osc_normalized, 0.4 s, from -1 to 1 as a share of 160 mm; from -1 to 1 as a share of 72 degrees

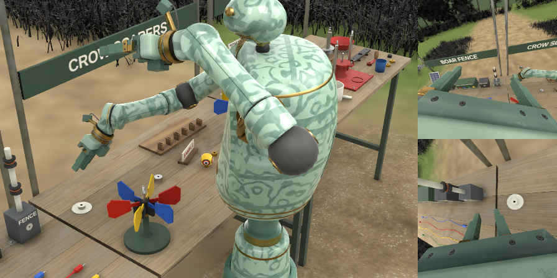R 591 -96 204, 58 17 -80, -32 -85 -41, 30. L 348 257 736, 84 -45 -32, -55 -73 -42, 110. Base. Camera 117 1440 1221, 3 -86 -51, -100 -4 0

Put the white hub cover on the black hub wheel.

[0.041, -0.152, 0.013, -0.186, -0.104, 0.204, 0.45, 0.000, 0.000, 0.000, 0.000, 0.000, 0.000, -1.00, 0.000, 0.000, 0.000]
